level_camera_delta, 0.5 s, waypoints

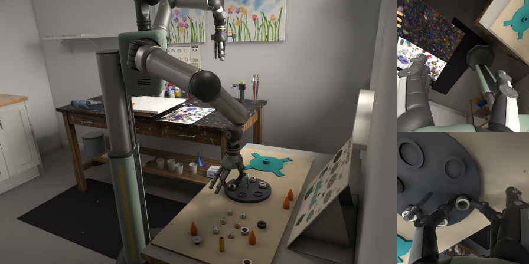R 110 645 1133, -4 100 -2, -92 -4 -40, 28, tips 0 -24 145, 23 85 142, 0 22 146, -23 88 140. L 124 180 1824, 0 100 0, 2 0 -100, 126, tips 0 76 145, 23 -74 147, 0 -74 147, -23 -74 147. Base. Camera 1491, -2 33 94, 100 5 0

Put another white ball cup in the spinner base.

R500500500500500500507t500497500i500514490m500503500r500513491 L499500500500500500500 B500500500
